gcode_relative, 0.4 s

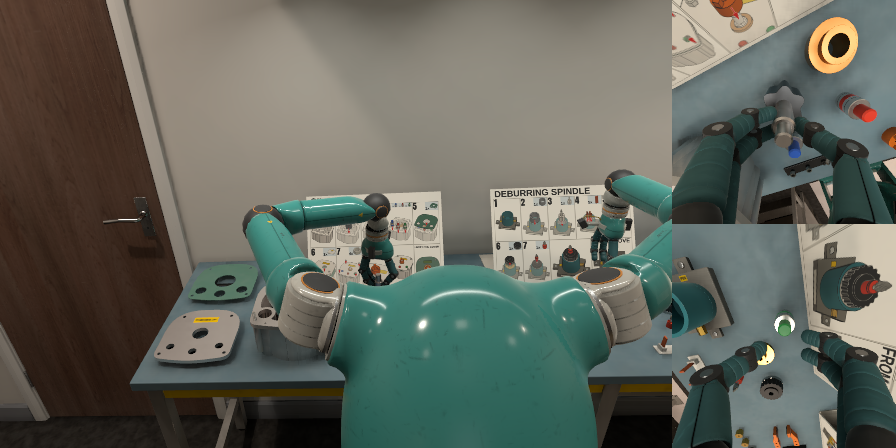R 534 -514 120, 0 -1 -100, 99 -14 0, 37, tips 0 -28 145, 12 27 147, -12 27 147. L 476 115 105, 0 -1 -100, -45 -89 1, 16, tips 0 18 145, 12 -16 146, -12 -14 146. Base. Camera -548 144 828, 88 7 -46, 4 -100 -6

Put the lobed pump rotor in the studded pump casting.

T1 G91 G1 X0.0 Y0.0 Z0.0 A0.0 B0.0 C0.0 S37.6
T2 G91 G1 X-0.3 Y-0.7 Z21.5 A0.0 B0.0 C0.0 S0.0
T2 M100 (thumb) 0.0 -6.5 -3.6
T2 M100 (index) 0.0 5.3 -2.2
T2 M100 (middle) 0.0 5.3 -2.5
